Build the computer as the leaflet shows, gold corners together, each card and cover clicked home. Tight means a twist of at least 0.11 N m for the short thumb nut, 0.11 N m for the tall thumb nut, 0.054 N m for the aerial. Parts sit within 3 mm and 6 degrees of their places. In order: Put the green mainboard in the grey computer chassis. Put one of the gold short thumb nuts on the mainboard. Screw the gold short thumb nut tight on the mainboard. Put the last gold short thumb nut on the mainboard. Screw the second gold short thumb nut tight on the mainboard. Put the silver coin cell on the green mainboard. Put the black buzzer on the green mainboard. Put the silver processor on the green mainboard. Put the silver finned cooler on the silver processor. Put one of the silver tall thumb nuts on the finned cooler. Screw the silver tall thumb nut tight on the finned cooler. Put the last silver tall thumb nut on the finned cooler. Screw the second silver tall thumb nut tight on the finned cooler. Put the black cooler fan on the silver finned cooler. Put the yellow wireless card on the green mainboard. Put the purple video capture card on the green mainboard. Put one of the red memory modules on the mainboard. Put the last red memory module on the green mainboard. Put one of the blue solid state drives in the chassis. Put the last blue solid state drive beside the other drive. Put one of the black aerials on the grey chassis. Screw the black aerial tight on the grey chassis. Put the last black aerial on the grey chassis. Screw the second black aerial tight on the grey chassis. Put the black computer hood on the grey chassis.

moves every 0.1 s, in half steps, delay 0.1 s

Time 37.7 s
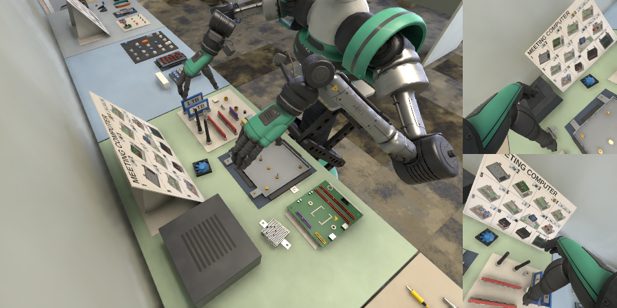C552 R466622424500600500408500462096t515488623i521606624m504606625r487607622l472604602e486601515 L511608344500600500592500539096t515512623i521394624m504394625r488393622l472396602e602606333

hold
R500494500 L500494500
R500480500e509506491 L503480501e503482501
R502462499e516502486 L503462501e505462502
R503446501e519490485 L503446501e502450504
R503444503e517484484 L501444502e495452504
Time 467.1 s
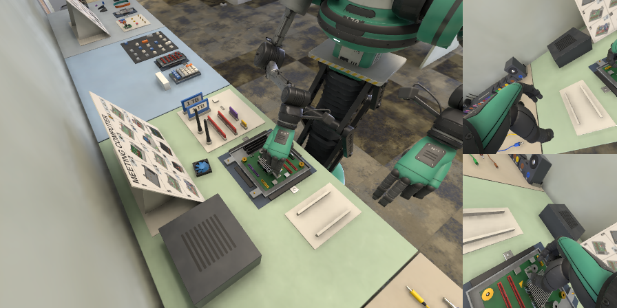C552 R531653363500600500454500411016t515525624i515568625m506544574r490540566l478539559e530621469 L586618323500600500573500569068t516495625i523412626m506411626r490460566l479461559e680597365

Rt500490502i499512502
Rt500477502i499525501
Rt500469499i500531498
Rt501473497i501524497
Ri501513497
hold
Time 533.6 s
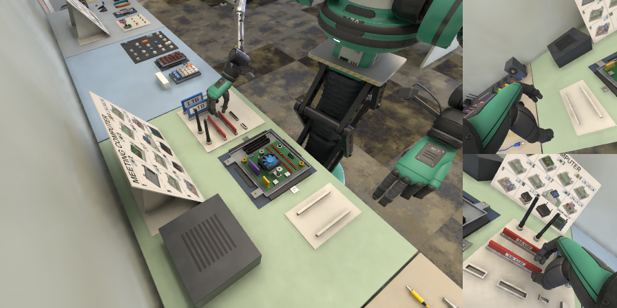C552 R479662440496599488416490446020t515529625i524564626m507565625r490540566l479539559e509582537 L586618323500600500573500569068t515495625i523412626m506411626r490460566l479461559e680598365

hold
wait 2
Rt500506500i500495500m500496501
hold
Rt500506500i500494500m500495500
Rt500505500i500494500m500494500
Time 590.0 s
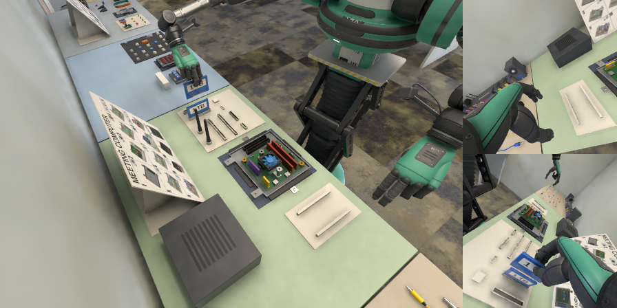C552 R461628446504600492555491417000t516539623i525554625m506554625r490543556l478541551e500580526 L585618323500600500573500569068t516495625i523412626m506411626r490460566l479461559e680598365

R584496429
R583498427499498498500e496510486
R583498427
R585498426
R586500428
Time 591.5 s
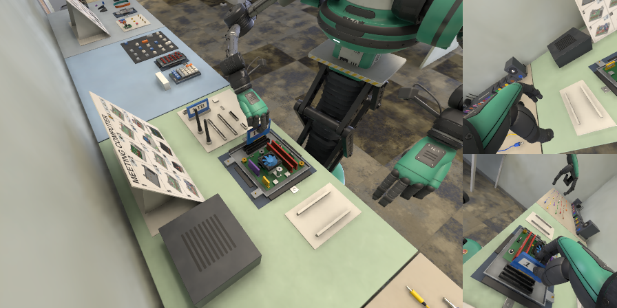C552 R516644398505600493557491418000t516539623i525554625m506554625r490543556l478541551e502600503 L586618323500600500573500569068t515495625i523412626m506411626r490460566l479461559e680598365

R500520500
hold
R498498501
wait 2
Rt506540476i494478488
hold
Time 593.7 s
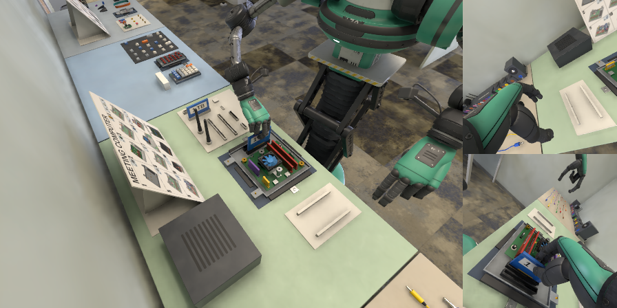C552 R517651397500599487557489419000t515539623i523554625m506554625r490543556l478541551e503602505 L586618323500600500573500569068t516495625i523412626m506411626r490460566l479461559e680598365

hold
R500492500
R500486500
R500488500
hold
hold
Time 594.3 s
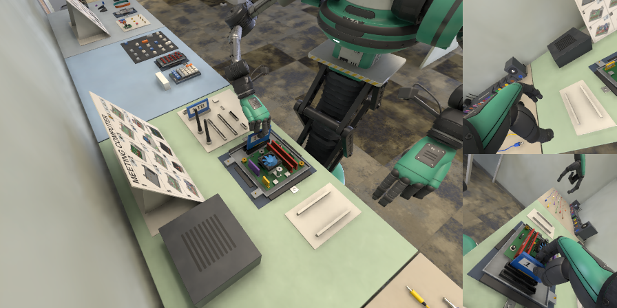C552 R517649397500599487557489419000t515539623i523554625m506554625r490543556l478541551e503601505 L586618323500600500573500569068t516495625i523412626m506411626r490460566l479461559e680598365

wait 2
R498500501
R498504501501500502500
R498508501
R500508500
R501506502
R503506503t505540476m498479487
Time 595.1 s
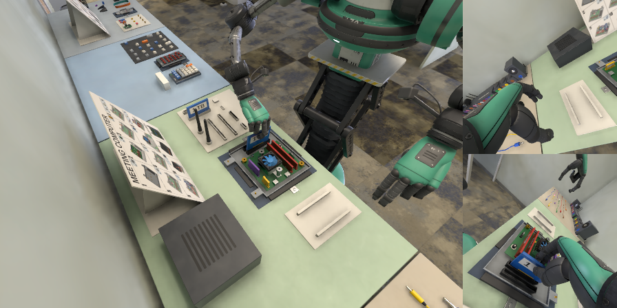C552 R516651397499599487557490419000t515539623i523554625m506554625r490543556l478541551e503602505 L586618323500600500573500569068t515495625i523412626m506411626r490460566l479461559e680598365

R503506503500498500500
R503504503501498497500
R501502502504500494500
R497504497507500490500
R496508495507500490500
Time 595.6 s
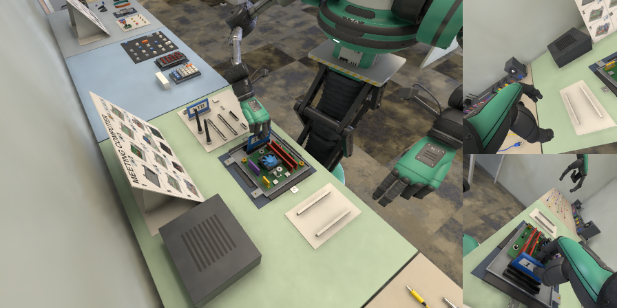C552 R517652398502599489557490419000t515539623i523554625m506554625r490543556l478541551e503602505 L586618323500600500573500569068t515495625i523412626m506411626r490460566l479461559e680598365

R497510497
R500510500
R500510500
R500508500
hold
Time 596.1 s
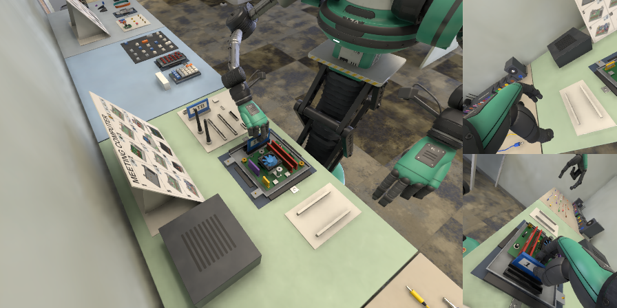C552 R516654397506599491557490419000t515539623i523554625m506554625r490543556l478541551e504603503 L586618323500600500573500569068t516495625i523412626m506411626r490460566l479461559e680598365

hold
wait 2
R498502501t506542473i495477487m498478486
R498506501
R500510500
R500512500
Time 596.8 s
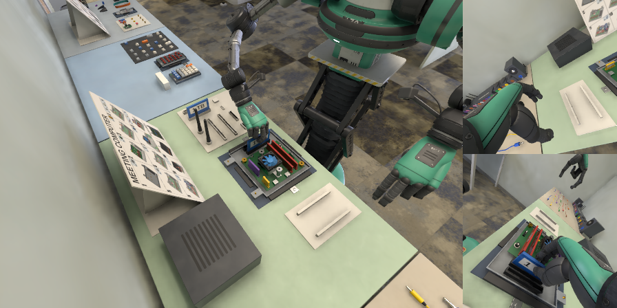C552 R516655397506599491557489419000t515539623i523554625m506554625r490543556l478541551e504603503 L586618323500600500573500569068t515495625i523412626m506411626r490460566l479461559e680598365

R501516502
R501520502
R501520502
R500500500t507543472i495477488
hold
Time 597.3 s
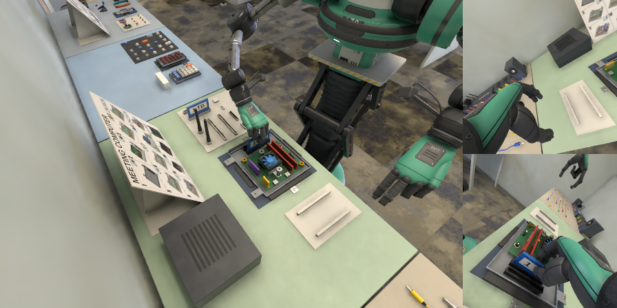C552 R516656397505599490557489419000t515539623i523554625m506554625r490543556l478541551e504604503 L586618323500600500573500569068t516495625i523412626m506411626r490460566l479461559e680598365

hold
hold
hold
hold
Rt504532483i496483492m499483490
Rt501510496i499495498m500495497
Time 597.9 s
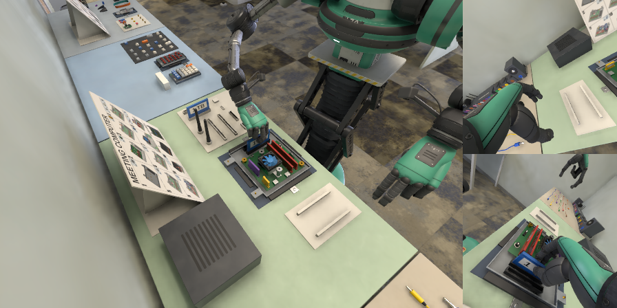C552 R516656397506599491557489419000t515539623i524554625m506554625r490543556l478541551e504604502 L586618323500600500573500569068t516495625i523412626m506411626r490460566l479461559e680598365

R501502502t500499500i499501500m500501500
Ri498502500m500502500
R501502502t500499500i499502500m500502500
Rt500499500i499502500m500502500
Rt500495500i500506500m500507500r500499502l500499501
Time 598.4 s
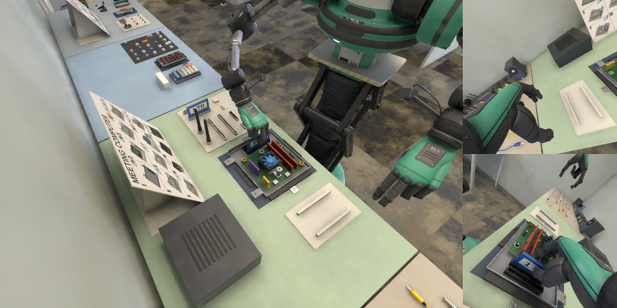C552 R516656397506599491557490419005t515536624i525556625m506556625r490543556l478541551e504604503 L586618323500600500573500569068t515495625i523412626m506411626r490460566l479461559e680598365

Rt500494500i500506500m500506500r500498504l500499503
Rt500496500r501497505l501498506
Rr500499506
Rl501500502
Rt500500501r500500504l500500502
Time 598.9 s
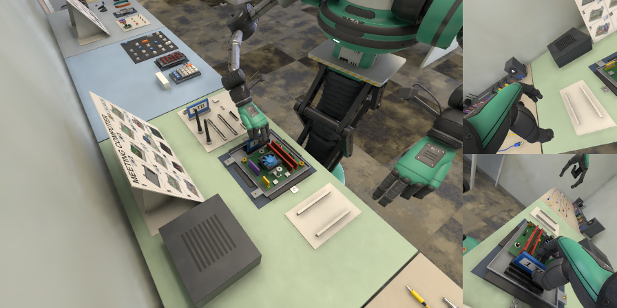C552 R516656397506599491557490419017t515531624i524563625m506563625r490540561l479539556e504604503 L586618323500600500573500569068t516495625i523412626m506411626r490460566l479461559e680598365

Rr500500502
Rr500500502l500499502
Rl500500502
Rl501500502
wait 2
R500478500
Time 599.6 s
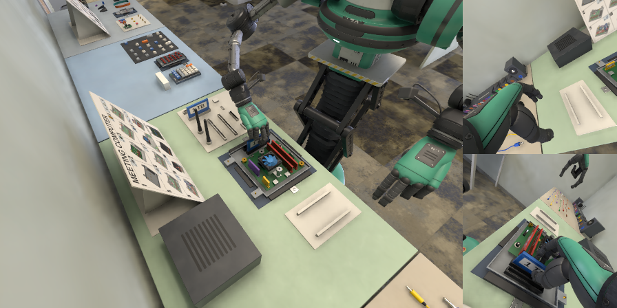C552 R516656397506599491557490419017t515531625i524563625m506563625r490541566l479539560e504604503 L586618323500600500573500569068t516495625i523412626m506411626r490460566l479461559e680598365

R497456503t500498500i500503500m500503500
R481442515
R461446531
R438462548t500499500
R425482561502502499500
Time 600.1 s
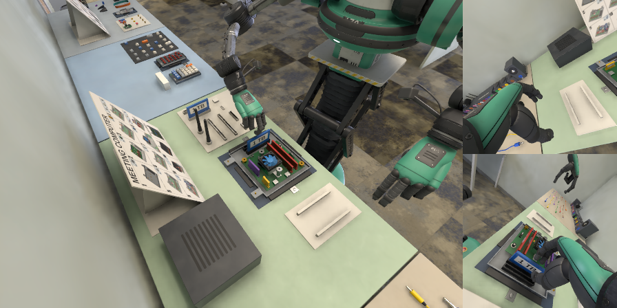C552 R511644402505599491557490419022t515529625i524566625m506566625r490541566l479539560e502599506 L586618323500600500573500569068t515495625i523412626m506411626r490460566l479461559e680598365

R418492566
R416494567
R417494564
R417494564501500502500
R417492564501502502500
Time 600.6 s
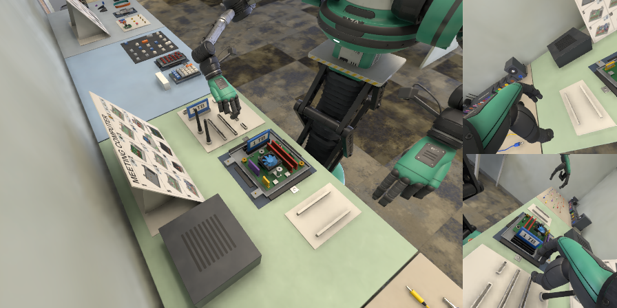C552 R489642419506599491556490418022t515529625i524566625m506566625r490541566l479539560e501591517 L586618323500600500573500569068t516495625i523412626m506411626r490460566l479461559e680598365

R415492565
R418494566
R418494566e495478509
R419492563
R426494558503502501500
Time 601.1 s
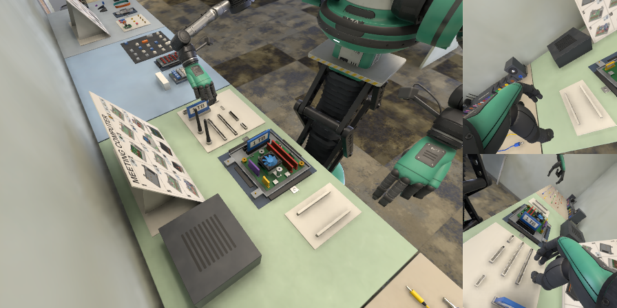C552 R468640436505599491556490417022t515529625i524566625m506566625r490541566l479539560e501586523 L586618323500600500573500569068t516495625i523412626m506411626r490460566l479461559e680598365

R443508544
R461522531
R479532516
R492534506
R500524500
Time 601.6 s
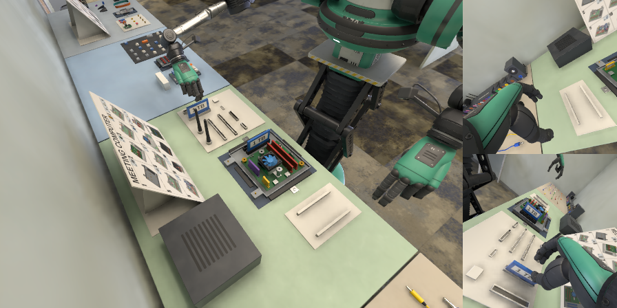C552 R456644445505600492555490417022t515529625i524566625m506566625r490541566l479539560e500586521 L585618323500600500573500569068t515495625i523412626m506411626r490460566l479461559e680598365

hold
R500500500
hold
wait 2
R500512500498500501500
R500524500
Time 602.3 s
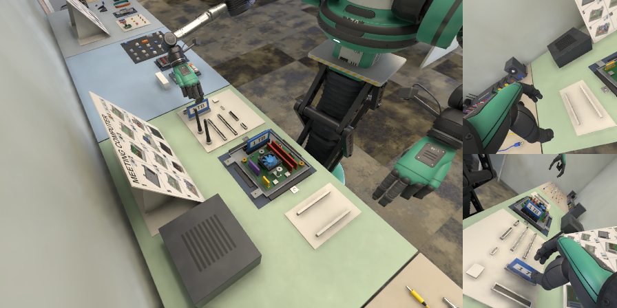C552 R456647445504600492555491417022t515529625i524566625m506566625r490541566l479539560e500587520 L585618323500600500573500569068t516495625i523412626m506411626r490460566l479461559e680598365

R501528502
R501524502
R500516500
R500506500
hold
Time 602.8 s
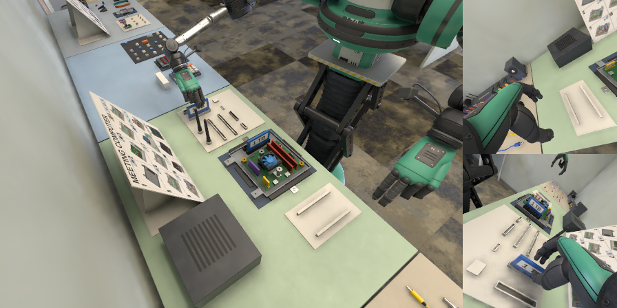C552 R456653445504600491555490417022t515529625i524566625m506566625r490541566l479539560e501590519 L585618323500600500573500569068t515495625i523412626m506411626r490460566l479461559e680598365

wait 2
Rt500504500i500498500m500498500
Rt500506500i500495500m500495500
hold
Rt500505500i499495500m500495500
Rt500505500i499495500m500495500
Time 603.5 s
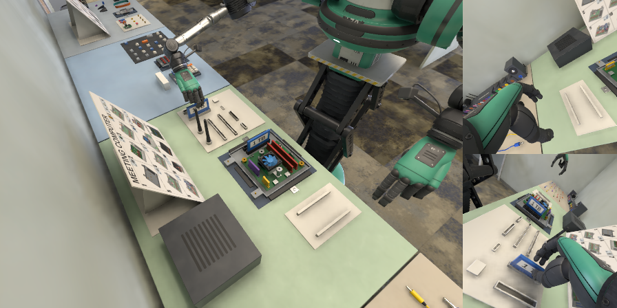C552 R456652445504600491555490417013t515533625i524562625m506562625r490541566l479539560e501590519 L586618323500600500573500569068t515495625i523412626m506411626r490460566l479461559e680598365

Rt500505500i500495500m500495500
Rt500505500i500495500m500495500
Rt500500499i500495500m501500500
Rt501518493i498493497m500493496r500500499l500500499
Rt504534483i497485493m499485492r500500497l500500497
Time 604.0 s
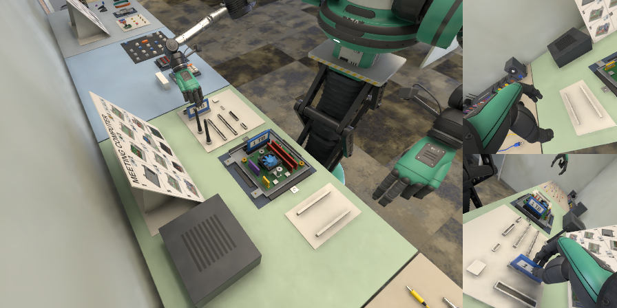C552 R456652445504600491555490417004t515537625i524556626m506557626r490541566l479539560e501590519 L586618323500600500573500569068t515495625i523412626m506411626r490460566l479461559e680598365

Rt507545472i495480488m498480487
Rt507542473i495479489r500500497l501500497
Rt506542473i494479489m497479487r500500497l501501497
Rt506542474m498479488
Ri494478489r500500497l500500498
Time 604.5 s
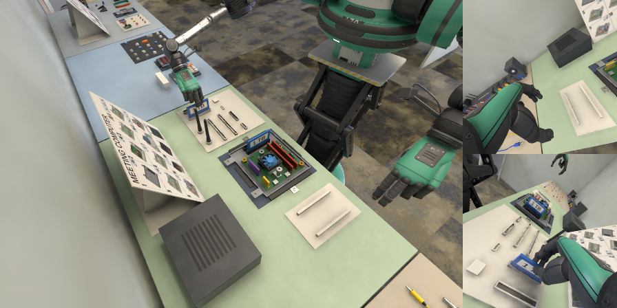C552 R456652445504600491555491417000t515540624i525556625m506556625r490540562l479539556e501590519 L585618323500600500573500569068t516495625i523412626m506411626r490460566l479461559e680598365

R500496500l500500498
R500476500r500501497l500500498
R505454496
R526448479r500501498l500501498
R554454460
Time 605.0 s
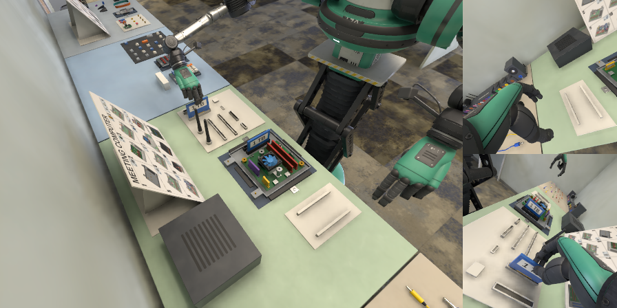C552 R457648445504600491555490417000t515541624i524556625m506556625r490541558l479540553e501588520 L585618323500600500573500569068t516495625i523412626m506411626r490460566l479461559e680598365

R576470445e501486517
R585482437499500498500t507541474r499501499l500501499
R588490433
R588492433
R589494435499498498500
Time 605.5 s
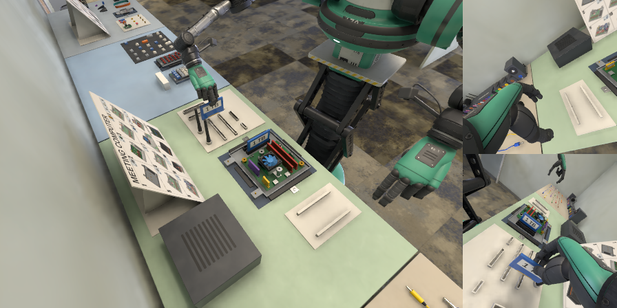C552 R475641431504600491555491417000t515541624i524556625m506556625r490542556l478542551e501586523 L586618323500600500573500569068t515495625i523412626m506411626r490460566l479461559e680598365

R589492435
R588490433
R588490433
R586490434e495520460
R582494438
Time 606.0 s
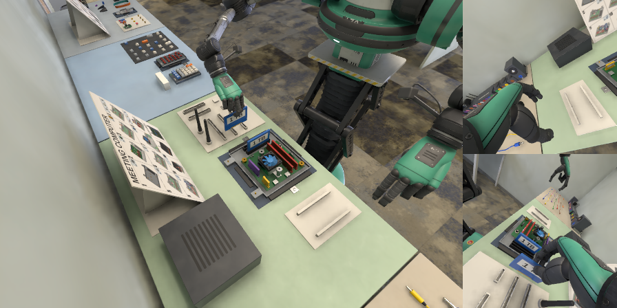C552 R498639413505600492556490417000t515541624i524556625m506556625r490542556l478542551e501592516 L586618323500600500573500569068t516495625i523412626m506411626r490460566l479461559e680598365

R563504451
R544520467
R525530482
R511536495
R502524499
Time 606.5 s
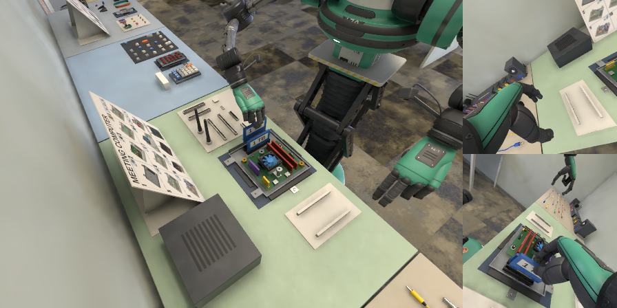C552 R513642402505600492556490418000t515541624i524556625m506556625r490542556l478542551e501597508 L586618323500600500573500569068t515495625i523412626m506411626r490460566l479461559e680598365

hold
hold
Ri495477488r500501500
hold
hold
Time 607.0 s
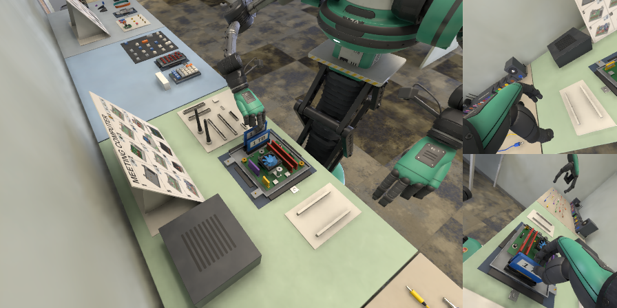C552 R513645402505600491556490417000t515541624i524556625m506556625r490543556l478542551e502599507 L586618323500600500573500569068t515495625i523412626m506411626r490460566l479461559e680598365

R501502502499498503500
R503506503494498507500
R503508503493498508500
R503510503493498508500
R503508501
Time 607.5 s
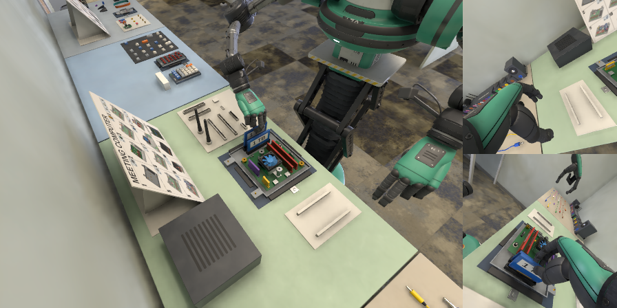C552 R513647402501599488557490419000t515541624i524556625m506556625r490543556l478542551e502599509 L586618323500600500573500569068t515495625i523412626m506411626r490460566l479461559e680598365

R501508502
R501508502
R503506503
R503504503501500497500
R503504503503500497500
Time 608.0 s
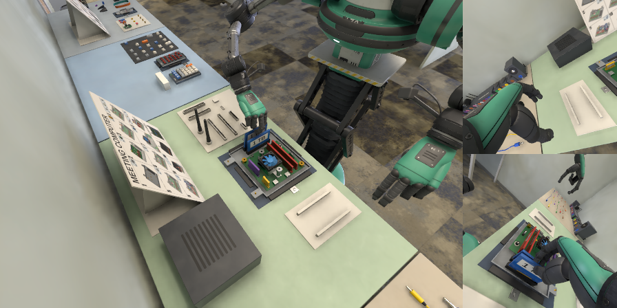C552 R514649402500599487558489419000t515541624i524556625m506556625r490543556l478542551e503599510 L585618323500600500573500569068t515495625i523412626m506411626r490460566l479461559e680598365

R500504500504500494500
R496506495507500490500
R493508494507500490500
R497510497
R499508498
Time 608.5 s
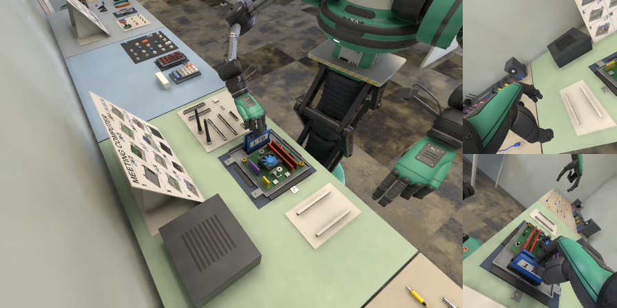C552 R513650402506599491557489418000t515541624i524556625m506556625r490543556l478542551e503600508 L585618323500600500573500569068t516495625i523412626m506411626r490460566l479461559e680598365

hold
R501498502
hold
hold
R500500500t507541475i494476487
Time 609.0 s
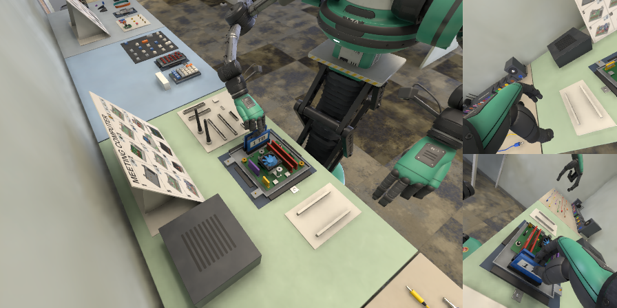C552 R513651402506599491557489419000t515540624i524556625m506556625r490543556l478542551e503600507 L585618323500600500573500569068t515495625i523412626m506411626r490460566l479461559e680598365

hold
hold
R499498503t506536480i495479490m498482490
R497500503t502516494i498491497m499492497
Rt500499500i501500500m499500500
Rt500499500i501501500m499501500
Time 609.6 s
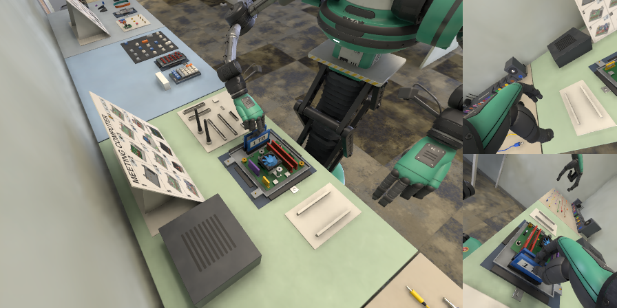C552 R513651402506599491557489419002t515539624i524556625m507556625r490543556l478542551e503600508 L586618323500600500573500569068t516495625i523412626m506411626r490460566l479461559e680598365

Rt500499500i500502500m500502500
Rt500499499i500502499m500502499
Rt500498499i500503499m500503499
Ri500503500m500504500
Ri500501500m500502500
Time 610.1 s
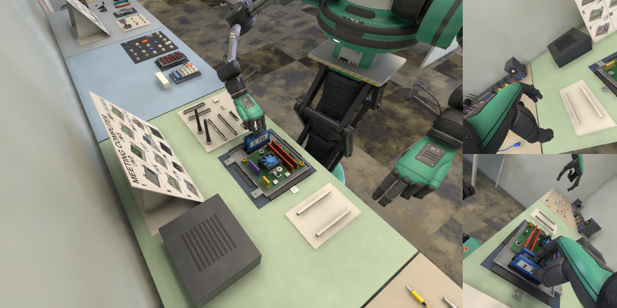C552 R513651402506599491557489419008t515536624i525559625m506559624r490543556l478542551e503600508 L586618323500600500573500569068t515495625i523412626m506411626r490460566l479461559e680598365

Rm500502501
R500496500t500500501i499499501m500500501r500497510l501497509
R501486497500502500500t500502501i499497501m500497501
R500476496i499496501
R501482497t500504500i500494500m500495500
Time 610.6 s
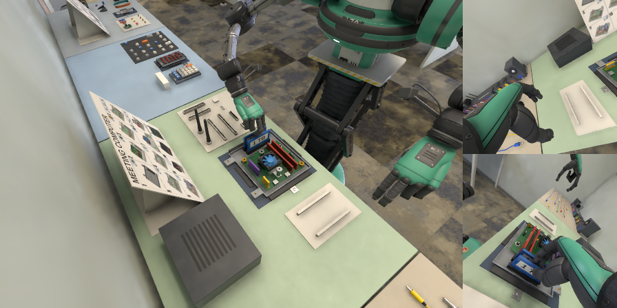C552 R513649402506599491556489418007t515536624i524559626m506559625r490540565l479539558e503600508 L586618323500600500573500569068t516495625i523412626m506411626r490460566l479461559e680598365

Rt500505500i500493499m500495500
R500498500i500494499m500495500
Rt500504500m500495500
Rt501508497i499496498m500496498r500500499
Rt502520492i497490496m499491495r500500497l500501498
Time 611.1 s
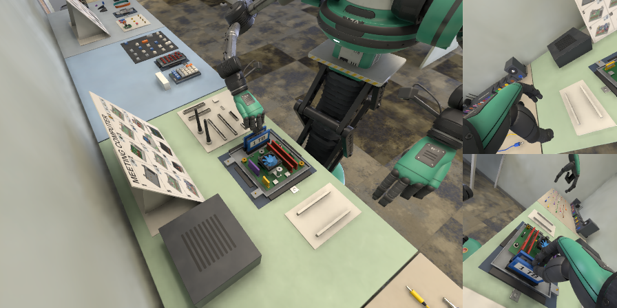C552 R513648402506599491556489418000t515541625i524551625m506552626r490540566l479539559e502599507 L586618323500600500573500569068t516495625i523412626m506411626r490460566l479461559e680598365

R500502500t503523489i497488495m499490494l501500497
R500506500t501513495i498493498m500495497r500500497l501501497
R500510500t501503499i499497499m500499500r500500497l501501497
R500510500t500500499i499499500m500500501r500500497
R500510500t500501499m499500500r500500497l500500498
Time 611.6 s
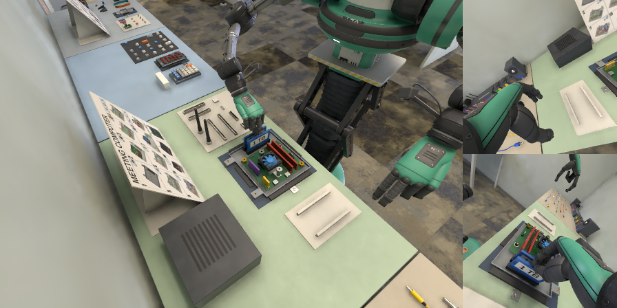C552 R513649402506599491556489418000t515543624i524550625m506551625r490540561l479540555e503600507 L586618323500600500573500569068t516495625i523412626m506411626r490460566l479461559e680598365

R500510500r500501498l500501499
R501512502500500500500
R501516502t502515495i498493497m500495498r500501501l500500501
R499520503t504527487i496486493m499489494r500501500l500499500
R499522503t505532483i495484492m499486492r500501498l500500499
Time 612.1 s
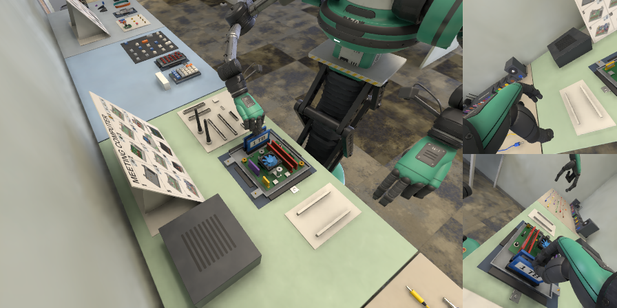C552 R513650401506599490556488418000t515543623i524549625m506550624r490541560l479540554e503600507 L586618323500600500573500569068t516495625i523412626m506411626r490460566l479461559e680598365

R499500498500500500500l500501498
R502500499r500501498
Rm499492495r500501498l500501498
R502500499500500500500
hold
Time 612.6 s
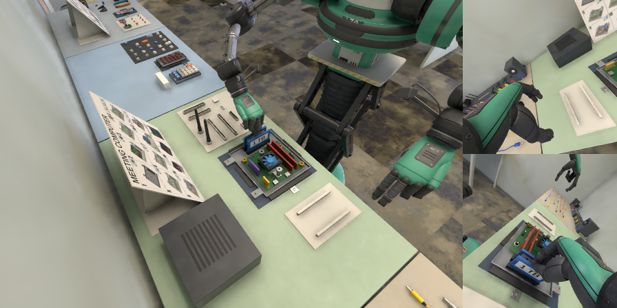C552 R513650402506599490556488418000t516545623i525550625m506544621r490543557l478542552e503600508 L585618323500600500573500569068t516495625i523412626m506411626r490460566l479461559e680598365

R501500497
hold
R502492499
R502484499
R502484499t503526485m499493495
R500492500t503524487i494485493m499493496
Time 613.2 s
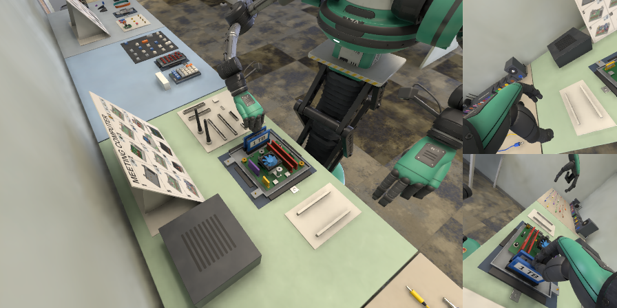C552 R513648402506599490556488418000t516548622i525550625m506545621r490543556l478542551e503600508 L586618323500600500573500569068t515495625i523412626m506411626r490460566l479461559e680598365

Rt503525487
Rt503524487i494486493
Rt501520490i494489495m499494497
Rt501518491i494490495m499495497r500500501l501500501
Ri495487494
Rt500516492i497491497m498497498
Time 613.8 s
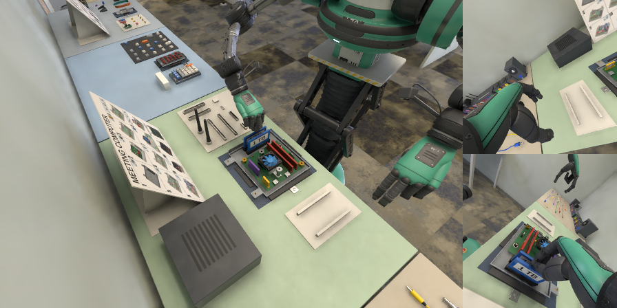C552 R513647402506599490556488418000t518548622i525552626m507545622r490543557l478542551e503600508 L586618323500600500573500569068t515495625i523412626m506411626r490460566l479461559e680598365

Rt498499499i500507502m497493490
Rt497471504i498531503m497490475r500499502l500499501
Rt496449503i493549499m499495461r500498504l500499502
Rt495447500i493542496m500504464r500498507l501498504
Rt500464496i495525494l501498506
